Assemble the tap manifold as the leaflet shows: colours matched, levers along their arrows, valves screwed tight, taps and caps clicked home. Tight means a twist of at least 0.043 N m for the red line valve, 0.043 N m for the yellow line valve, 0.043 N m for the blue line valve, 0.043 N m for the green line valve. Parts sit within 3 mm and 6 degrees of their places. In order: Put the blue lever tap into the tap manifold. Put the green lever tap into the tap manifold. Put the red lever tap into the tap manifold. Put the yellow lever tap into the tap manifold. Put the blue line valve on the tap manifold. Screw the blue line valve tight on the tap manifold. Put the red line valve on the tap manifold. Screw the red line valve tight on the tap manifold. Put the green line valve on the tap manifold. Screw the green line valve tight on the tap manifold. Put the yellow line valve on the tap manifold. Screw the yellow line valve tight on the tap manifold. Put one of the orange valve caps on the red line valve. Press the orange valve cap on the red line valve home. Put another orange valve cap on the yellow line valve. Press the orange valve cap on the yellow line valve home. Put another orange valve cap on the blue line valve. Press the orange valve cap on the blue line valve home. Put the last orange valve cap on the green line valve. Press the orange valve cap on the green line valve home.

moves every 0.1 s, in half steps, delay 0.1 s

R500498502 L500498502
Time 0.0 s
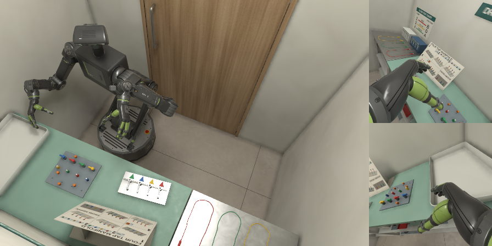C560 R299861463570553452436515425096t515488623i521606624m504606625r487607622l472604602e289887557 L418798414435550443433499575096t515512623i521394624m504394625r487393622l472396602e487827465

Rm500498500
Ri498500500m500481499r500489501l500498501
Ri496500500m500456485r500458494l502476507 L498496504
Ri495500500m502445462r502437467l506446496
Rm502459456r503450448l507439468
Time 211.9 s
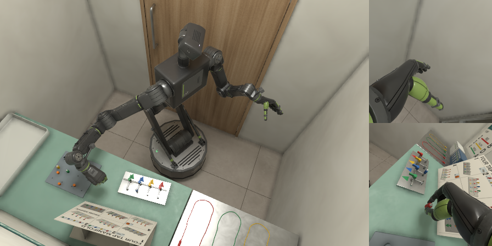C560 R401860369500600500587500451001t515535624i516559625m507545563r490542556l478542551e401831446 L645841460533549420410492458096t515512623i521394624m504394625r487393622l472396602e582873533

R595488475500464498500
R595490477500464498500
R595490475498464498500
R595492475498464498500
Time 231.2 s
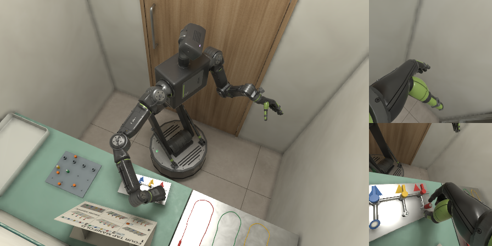C560 R472872350500600500586500551014t515526625i515567626m506543574r490540566l479539559e427815403 L645841460533549420410492458096t515512623i521394624m504394625r487393622l472396602e582874533

hold
Rt500507500i500494500
hold
R500498504t500507500i500493500
Rt500506500i501493500
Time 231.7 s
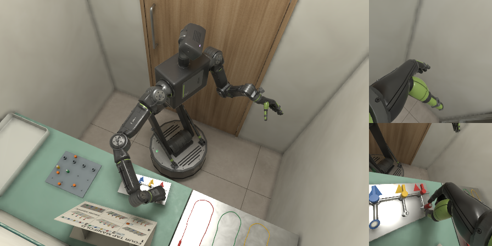C560 R472872350500600500586500551006t515532625i515562626m506543574r490540566l479539559e427815403 L645841460533549420410492458096t515512623i521394624m504394625r487393622l472396602e582874533

Rt500506500i501494500
Rt501504499i501496499
Rt501511496i501490496m500500498r500500499l500500499
Rt502517493i503484493m501500497r500500497l501500497
R500498504500506500500t502519493i503482493
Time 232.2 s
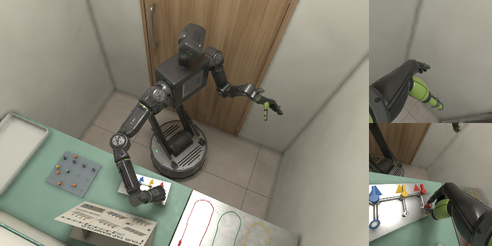C560 R472872350500600500586500551002t515534625i516559626m506543574r490540566l479539559e427815403 L645841460533549420410491458096t515512623i521394624m504394625r487393622l472396602e582874533

R500498504500540500500t502519493i503482493m500500497r500500497l501501497
R498496504500578500500m500500497r500500497l501500498
R498496504498598500500m500500497l500500498
R500498502498598500500m500500497r500500497l500500498
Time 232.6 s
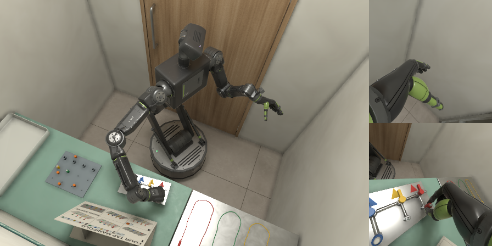C560 R472872350499600500594501533001t514535624i516558626m506543570r490540562l479540556e420809407 L645841460533549420410491458096t515512623i521394624m504394625r487393622l472396602e582874533

R500496502500590498500
R498498502500582498500t504518494m500500497r500501497l500501498
R498498502498570500500
R498496502498554500500m500500497r500501498l500501498e498462510
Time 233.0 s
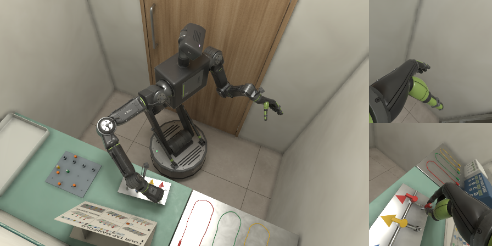C560 R472872350499600500591501459001t513535624i516558626m507544567r490540559l479540553e412792414 L645841460533549420410492458096t515512623i521394624m504394625r487393622l472396602e582874533

R498498502498544500500
R498498502500540500500
R498498502500540500500t504518494m500501499r500501499l500501499
R500498502500540500500
